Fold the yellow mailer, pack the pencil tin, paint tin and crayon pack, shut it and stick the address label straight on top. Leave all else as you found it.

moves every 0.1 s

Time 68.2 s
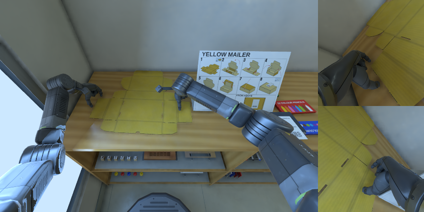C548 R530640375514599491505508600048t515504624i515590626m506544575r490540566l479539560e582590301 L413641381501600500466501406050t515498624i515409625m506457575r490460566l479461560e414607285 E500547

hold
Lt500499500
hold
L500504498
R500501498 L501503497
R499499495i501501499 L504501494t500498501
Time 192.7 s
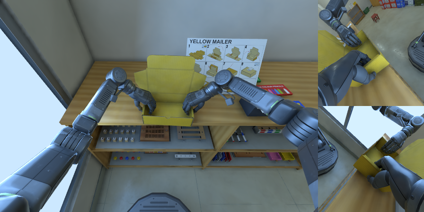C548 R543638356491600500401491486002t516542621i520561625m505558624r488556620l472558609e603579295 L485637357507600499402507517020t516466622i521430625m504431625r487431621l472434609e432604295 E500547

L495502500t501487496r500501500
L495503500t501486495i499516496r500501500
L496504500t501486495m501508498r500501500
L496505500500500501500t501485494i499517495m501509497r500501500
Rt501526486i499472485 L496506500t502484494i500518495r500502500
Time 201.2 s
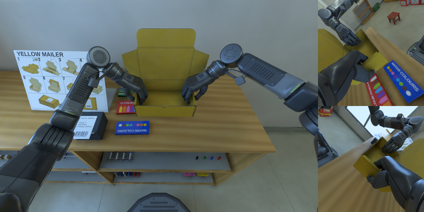C548 R538610350492600498402492480003t516542622i521561625m504558624r488555619l472558609e607567295 L478610348506600499401506512003t515458621i519440625m504441623r488442620l472441609e420598295 E500547

B505465500
Li501522490m501515491 B505470500
B504474500
Li498523489 B503479500
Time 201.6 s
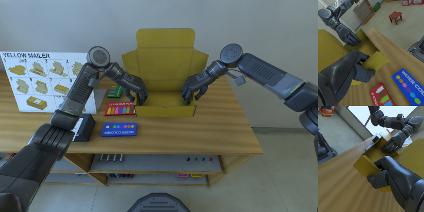C548 R538610349492600498402492480003t516542622i521561625m504558624r488556619l472558609e607567295 L478610348506600499401506512003t519459622i527440625m507441623r488443620l472441609e419598295 E500547

L496499499t497473486i493525487m498512493 B503483500
B502487500
Li497524489 B501492500
Li499522490m499513492 B501497500
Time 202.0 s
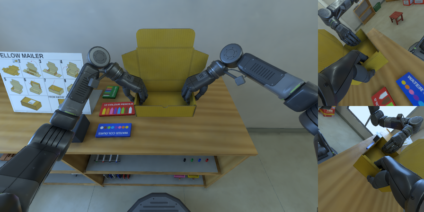C548 R538610349492600498402492480003t516542622i521561625m504558624r488556619l472558609e607567295 L478610348506600499401506512003t516458622i520440625m506441623r488442620l472441609e419598295 E500547

hold
Li501521491m499514492r501503499
hold
Lt502474486i503520492
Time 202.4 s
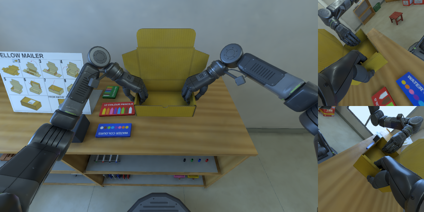C548 R538610350493600499402492480003t516542622i521561625m504558624r488555619l472558609e608567295 L478610348506600499401506512003t514458622i516440624m505441622r488442620l472441609e420598295 E500547

hold
hold
hold
R503510508 L503510508500500500500
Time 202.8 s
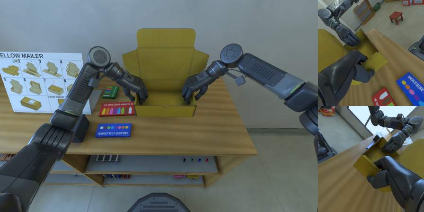C548 R538610350492600499402492480003t516542622i521561625m504558624r488555619l472558609e607567295 L478610348506600499401506512003t515458622i518440625m504441622r489442620l472441609e420598295 E500547

R508521517 L508521516
R511529522 L510529522
R510528521 L509529521
R508529515 L507529516
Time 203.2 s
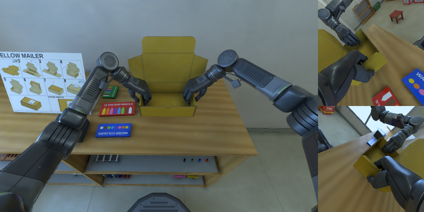C548 R541620357492600498402492480003t516541622i521560625m504558624r488555619l472558609e602572298 L482620356506600498401506513003t515458622i518440625m504441622r489442620l472441609e425598297 E500547

R505529510 L505529511
R503530504t499528485m501489494 L502530505t502472485i502523490m501516491
R501529501e491511502 L500530502l500502500
R500523500e494508501 L499524500
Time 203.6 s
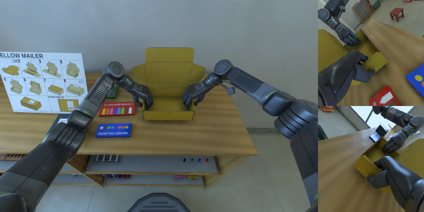C548 R543631360492600498402492480003t516541622i521560625m504558624r488555619l472558609e598577299 L483631359506600499401506513003t516459622i520441625m508441622r489442620l472441609e429600296 E500547

R500516500e495505501 L499517500t500471485m496515493r500502499
R500512499 L499512499
R500509499 L499510499
R500505499 Lt501470484m499515491
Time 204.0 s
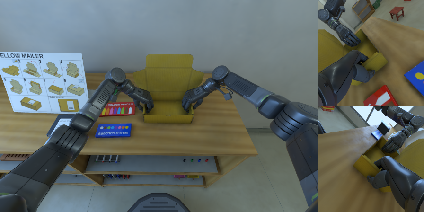C548 R543638360492600498402492480003t516541622i521560625m505558624r488555619l472558609e596579299 L483638359506600499401506512003t516459622i520441625m505442623r489443620l472443609e429602295 E500547

hold
hold
Rt499521490i499478490m500492496r501497499 L499504500500499500500t501477489i500517493m501512494r500501500
R499502499500501499500t499508497i499492497m500497499r500499500 L500504500t500492497i500506498m501504498
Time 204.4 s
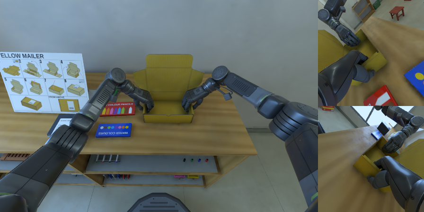C548 R543638361492600499402492481003t516541622i522560625m504558624r488555619l472558609e596579300 L483638360507600500401507512003t515459622i519441625m504442622r489442620l472443609e430602296 E500547

R498502499500502499500t500499500i499500500m500501500r500501500l500501500 L500503499500498500500t500501500i500499500m500499500r500499500l500499500
Rt500499500i499501500l500502500 Lt500501500i500499500m500499500r500499500l500498500
R498501499500501500500t500499500i500502500m500502500r500502500l500503500 L501502500500498499500t500501500i500498500m500498500r500498500l500497500
R497498499500502500500t500499500i500503500m500503500r500503500l500503500 L501498500500498499500t500501500i500498500m500498500r500497500l500497500
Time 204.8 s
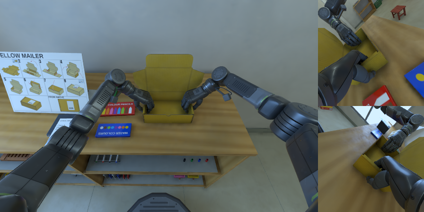C548 R542639360493600499402493483008t516538622i521562625m504560624r488557619l472560609e597579299 L484639359507600499401507510009t516463623i519438625m504440623r488441620l472440609e429603295 E500547

R497486498500504499500t499493500i500506500m500506500r500507501l500507500 L501486499500498500500t500507500i500494500m500494501r500494500l500493500
R498475498500506498500t499490501i500506500m500506500r500508501l500509500 L500475498500497501500t499510501i501495500m500493502r500494501l500491500
R499465498501508498500t499489502i500503501m500505501r500507502 L500465498501497502500t500510501m500495502r499495501l500492500
R501462498501509498500t499494501i500500501r500504501 L499463498501496502500t500506501r499497501
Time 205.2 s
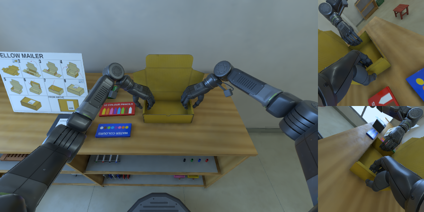C548 R542629360495600500400495492025t515527624i521568625m504566625r488566621l472569609e601576297 L484629359505600500400505506025t515473624i520433625m504433625r488434621l472431609e428601295 E500547

R506464497504509497500t500498501r500502501 L493465501504496503500t500502501r499498501
R512470496507508496500r500501500e524481487 L486471502507495504500
R510483496506505497500r500501500 L488482501506496503500i501500500r500499500
R505492497
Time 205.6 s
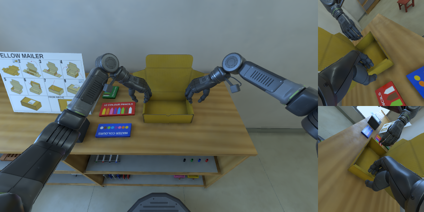C548 R546620360500600507400500501026t515526624i521567626m504567625r488567621l472570609e609569294 L480619360501600508400501500026t515474624i521433625m504433625r487433622l472430609e424599296 E500547

hold
hold
hold
hold
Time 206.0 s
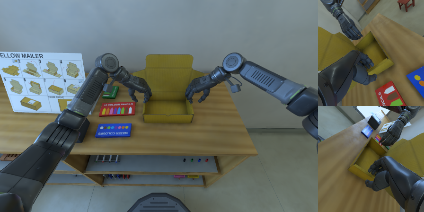C548 R546620360500600507400500501026t515526624i521567626m504567625r488568621l472570609e609569293 L480620360501600507400501500026t515474624i521433625m504433625r487432621l472430609e424599296 E500547

R499499498
L499499498
L498499498
hold
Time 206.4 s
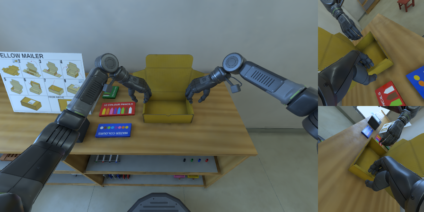C548 R546620359500600507400500501026t515526624i521567626m504567625r488568621l472570609e609569293 L480620360501600507400501501026t515474624i521433625m504433625r487432621l472430609e423599296 E500547

hold
hold
R499504499 L499504499
R499509499 L499509499
R499510499 L499510500
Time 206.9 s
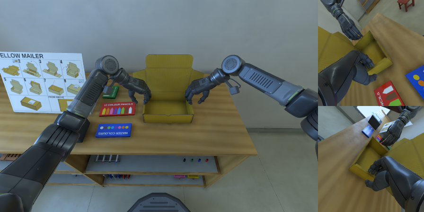C548 R546622359500600507400500501026t515526624i521567626m504567625r488568621l472570609e609570293 L479621360501600507400501500026t515474624i521433625m504433625r487432621l472430609e423600295 E500547

R499507500 L499507500
R499506499 L499506499
R500508499 L499509499i500499501
R500510499i500501500m499501501 L499511499499500501500i500498501
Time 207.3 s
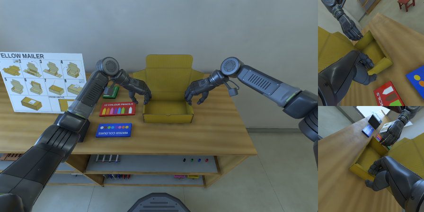C548 R545623361499600508400499501024t515526624i521566625m504566624r488568621l472570609e609571294 L480623361502600508400502501025t515474624i521435624m504433625r487432621l472430609e423600296 E500547

R501512499 L498514500
R501512500m499503502 Li500496502
R502509500i501503501m500504503 L497511500i500495503
R502495500m500505503 L497497500i500494503
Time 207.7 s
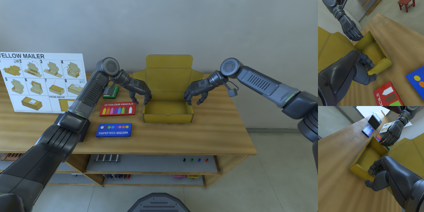C548 R545624361499600508400498501024t515526624i521566625m504565624r488568621l472570609e608572295 L480623361502600507400502501025t515474624i520436625m504433625r487432621l472430609e424600296 E500547

R502481500i501504501m500505504 L497484500i501493502
R500480500m500504502 L499482500i501494501
Ri500500499m500499500 Li500500499
Ri499498500m500498499 Li500503499
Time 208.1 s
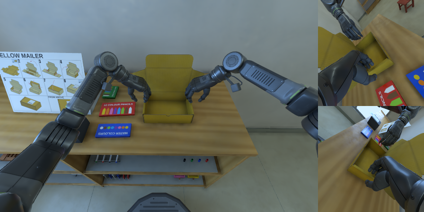C548 R546618359500600507400500501027t515526624i521568625m504569626r488568621l472570609e609569293 L479618360501600507400500501027t515474624i521430626m504433625r487432621l472430609e423598296 E500547

Rm500498499
Ri500499500
hold
hold
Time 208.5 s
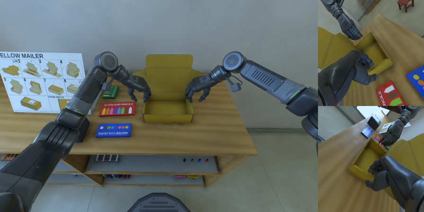C548 R546618360500600507400500501026t515526624i521567625m504568626r488568621l472570609e609569293 L479618360500600507400500501026t515474624i521432626m504433625r487432621l472430609e423598296 E500547

R499499500 L500499500
hold
hold
hold
R506490497500505501500 L485492499499496500500t500506500i500495500m500494501r500494500l500494500
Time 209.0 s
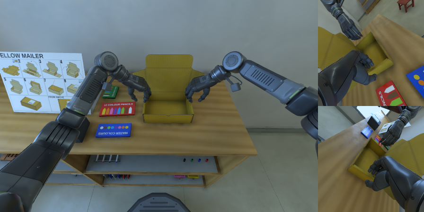C548 R546618360500600507400500501026t515526624i521567625m504568626r488568621l472570609e609569293 L479618360500600507400500501026t515474624i521432626m504433625r487432621l472430609e423598296 E500547

R512482495500509501500 L470487499496491499500t500511500i500489500m500489501r500489500l500489500
R515482493501514502500e521490483 L457491500494486499500t500516500i500485500m500484500r500486500l501486500
R513491491501517503500e522493480 L455501499493484499500t500517500i500483500m500483500r500484500l501487500
R513496491501520504500 L457505500493482499500t500518500i500483500m500483500r500482500l501488498
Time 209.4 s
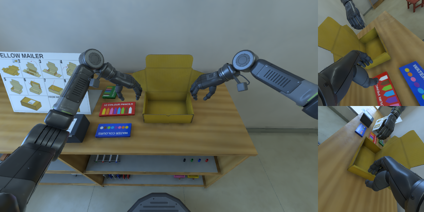C548 R550613358499600508401498515026t515526624i521567625m504568626r488568621l472570609e616566287 L467615360501600501401501487053t515487625i521419626m504419625r487419622l472417609e415597294 E500547

R512497491500520504500 L464505501494481499500t500518500i500483500m500483500r500485500l500488497
R512497491500519504500 L474503502496480499500t500517498i500484498m500483499r500483500l500487495
R512498491501519504500 L482502502498480500500r500488500l499490496
R513497490501520504500 L488500502499480500500m500494500l499493496
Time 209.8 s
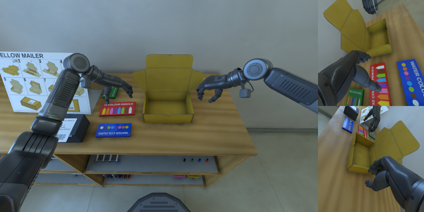C548 R555612355496600509409493541026t515526624i521567625m504568626r488568621l472570609e624565278 L455617361503600494408501461096t515509624i521397625m504397625r487397622l473400605e409599288 E500547

R512497490501520504500 L493498502500480500500
R512497491500520504500 L495498502500480500500
R512497491500519504500 L495498503500480500500
R512496491501519503500 L495498503500480500500
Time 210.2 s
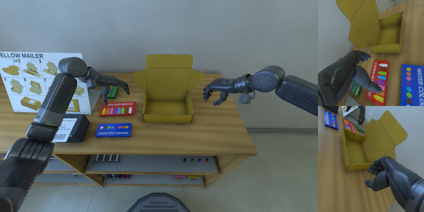C548 R561612352493599512427487567026t515526624i521567625m504568626r488568621l472570609e630564269 L451617362505600495425500434096t515512623i521394624m504393625r487393622l472399604e407602285 E500547

R511497491501519503500 L495499503500480500500
R511497491500520504500 L495498503500480500500
R511497491500518504500 L495499503500480500500
R507497494500512502500 L495498503500480500500
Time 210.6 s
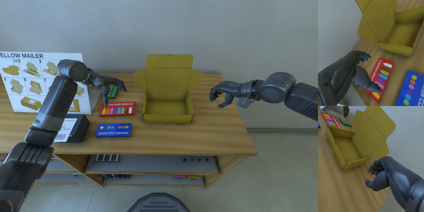C548 R566611348492599514448483584026t515526624i521567625m504568626r488568621l472570609e633562262 L450617364506600496446500416096t515512623i521394624m504393625r487393622l472399604e406604283 E500547

R502498497500505501500 L495498502500480500500
L495498502500480500500
L495499503501481500500
L495498503500481500500
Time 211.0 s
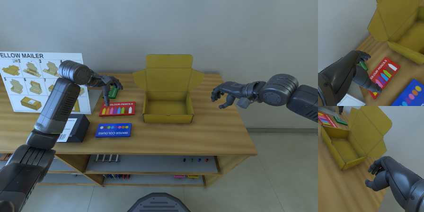C548 R566610348491599515452483586026t515526624i521567625m504568626r488568621l472570609e634562261 L448617365507600498468500405096t515512623i521394624m504393625r487393622l472399604e407606282 E500547

L495498503500480501500
L496499502500480501500
L496502502500482500500
L496517501500486500500
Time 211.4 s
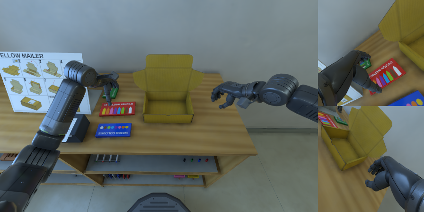C548 R566610348491599515451483586026t515526624i521567625m504568626r488568621l472570609e634562261 L446617367507600500498500400096t515512623i521394624m504393625r487393622l472399604e410607282 E500547

L498531501500492500500
L499527500
hold
L499500499
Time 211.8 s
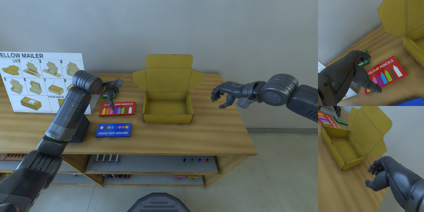C548 R566610348491599515451483586026t515526624i521567625m504568626r488568621l472570609e634562261 L446626367507600500505500400096t515512623i521394624m504393625r487393622l472399604e411611279 E500547

hold
hold
hold
L500514497
L500527496
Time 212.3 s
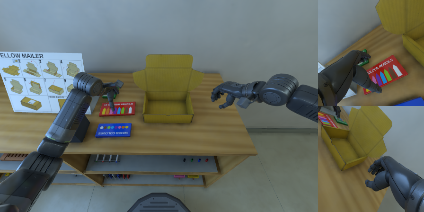C548 R566610348491599515451483586026t515526624i521567625m504568626r488568621l472570609e634562261 L446629367507600500505500400096t515512623i521394624m504393625r487393622l472399604e411611278 E500547

L500531496
L499524498
L500520499
L500517499
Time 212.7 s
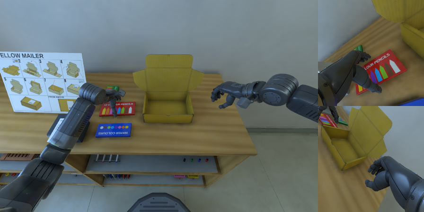C548 R566610348491599515451483586026t515526624i521567625m504568626r488568621l472570609e634562261 L446639366507600500505500400096t515512623i521394624m504393625r487393622l472399604e412615274 E500547

L499510499
L499503499
hold
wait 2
Lt500492502m500503500r500503500l500504502
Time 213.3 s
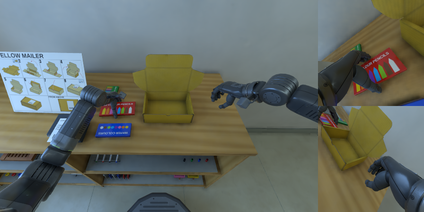C548 R566610348491599515451483586026t515526624i521567625m504568626r488568621l472570609e634562261 L446641366507600501505500400096t515512623i521394624m504393625r487393622l472399604e412616273 E500547

Lt500490502i500506502m500509500r500508500l500505503
Lt500491501i500509501m500512500r500511500l500505503
Lt500497500i500508501m500512500r500510500l500503501
Lt500502500i500501500m500505500r500499500
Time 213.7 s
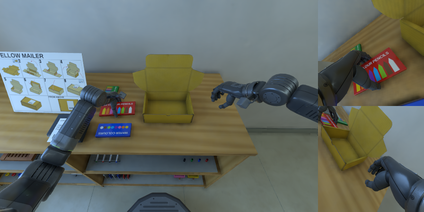C548 R566610348491599515451483586026t515526624i521567625m504568626r488568621l472570609e634562261 L446641366507600501505500400088t515505624i521402625m504402625r487403622l473406608e412616273 E500547

Lt500488502i500502501m500501500r501500500l499499500
Lt501467501i499513502m500504501r500503500
Lt502451496i499523502m500510501r500505500
Lt502449493i499527501m500514500r500507501l500498499
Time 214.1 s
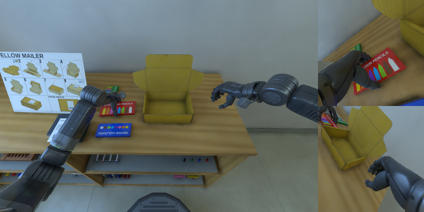C548 R566610348491599515451483586026t515526624i521567625m504568626r488568621l472570609e634562261 L446641366507600501505500400084t516501625i521402626m504402625r487402621l472406608e412616273 E500547

Lt502451493m501515500r500508501
hold
Lt501452493i500528501
Lr501508501
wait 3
L499498500
L499489499
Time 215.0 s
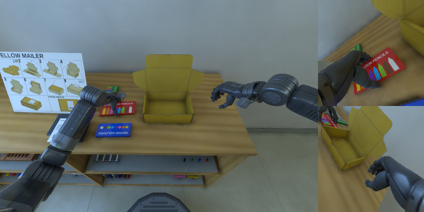C548 R566610348491599515451483586026t515526624i521567625m504568626r488568621l472570609e634562261 L446641366507600501505500400084t516500625i521402626m504402625r488402622l473408608e412616273 E500547

L499476499
L500460500
L501452499
L506454497
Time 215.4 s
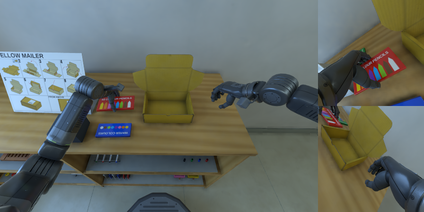C548 R566610348491599515451483586026t515526624i521567625m504568626r488568621l472570609e634562261 L446628366507600501505500400084t516500625i521402626m504402625r488402622l473408608e411612277 E500547

L514461495500502500500t500452493
L528475492500503500500
L540487489500504500500
L548496489500504500500
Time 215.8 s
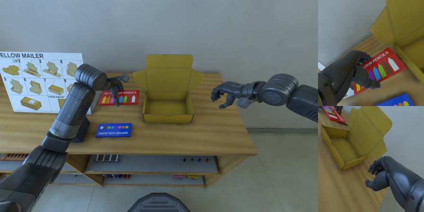C548 R566610348491599515451483586026t515526624i521567625m504568626r488568621l472570609e634562261 L456617364507600500502500400084t515500625i521402626m504402625r488402622l473407608e416610283 E500547

L551498491500504500500
L552499494
L553499496
L553498498e529493516
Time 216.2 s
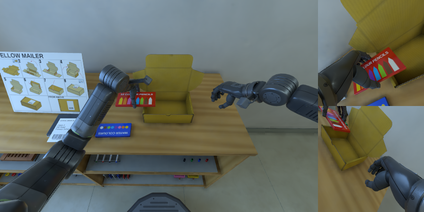C548 R566610348491599515451483586026t515526624i521567625m504568626r488568621l472570609e634562261 L477617361507600500499500400084t515500625i521402626m504402625r488402622l473407608e428611287 E500547

L553498498e520484520
L552497498e514476524
L552498498e520477522
L552498499e532484516
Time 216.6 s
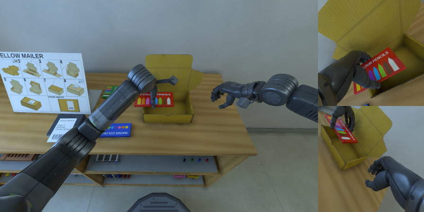C548 R566611348491599515451483586026t515526624i521567625m504568626r488568621l472570609e633562261 L496617361507600500499500400084t515500625i521402626m504402625r488402622l473407608e436603296 E500547

L549498498500499499500e538490510
L532498498
L512498499
hold
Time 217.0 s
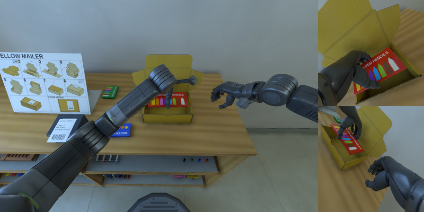C548 R566611348491599515452483586026t515526624i521567625m504568626r488568621l472570609e633562261 L512617361507600500500500400084t515500625i521402626m504402625r488402622l473407608e445601299 E500547

hold
hold
hold
L500520500500501500500
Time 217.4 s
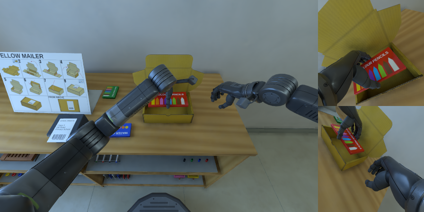C548 R566611348491599515451483586026t515526624i521567625m504568626r488568621l472570609e633562261 L512617361507600500500500400084t515500625i521402626m504402625r488402622l473407608e446601299 E500547

L499541501500502500500
L498550502500502500500
L498542502
L499532500
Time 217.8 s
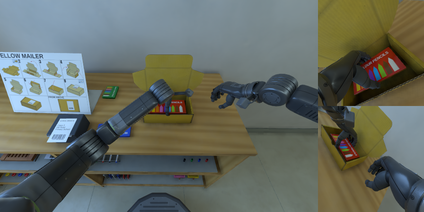C548 R566611348491599515451483586026t515526624i521567625m504568626r488568621l472570609e633562261 L512635362507600499497500400084t515500625i521402626m504402625r488402622l473407608e444607294 E500547

L500520499
L500509499
hold
L499499499
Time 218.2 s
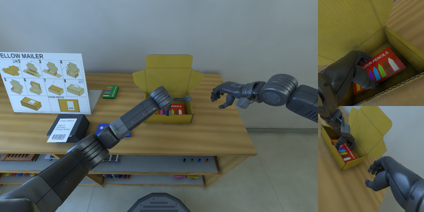C548 R566611348491599515451483586026t515526624i521567625m504568626r488568621l472570609e633562261 L512640362507600500497500400084t515500625i521402626m504402625r488402622l473407608e444609292 E500547

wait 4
L498499499
hold
hold
hold
Lt499475500i500514502m500508500r500504501l500499500
Lt499500500i500501500m500501500r500500501l500499500
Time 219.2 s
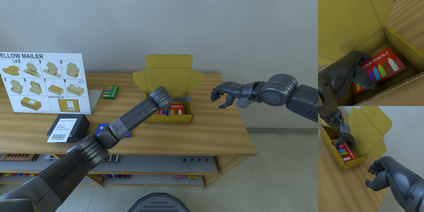C548 R566611348491599515451483586026t515526624i521567625m504568626r488568621l472570609e633562261 L512640362507600500497500400085t515501625i522402626m504402625r488401622l473406608e444609292 E500547

Lt500501500i500499500m500499500r500499500
L499499499t500501500i500498500m500498500r500498500l500499500
Li500498500m500497500r500497500l500497499
Lt500501501i500498500m500497500r500497500
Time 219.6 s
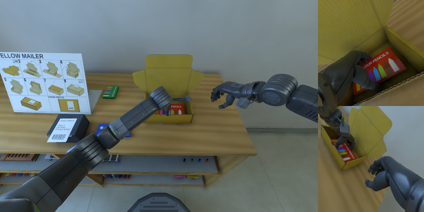C548 R566611348491599515451483586026t515526624i521567625m504568626r488568621l472570609e633562261 L512640362507600500497500400090t515504625i522399625m504399625r488399622l473404607e444609292 E500547

Lt501507499i500494499m500493500r500494500l500492496
Lt501508498i500496499m500492500l500492496
Lt500505498l499493496
Lm500496500
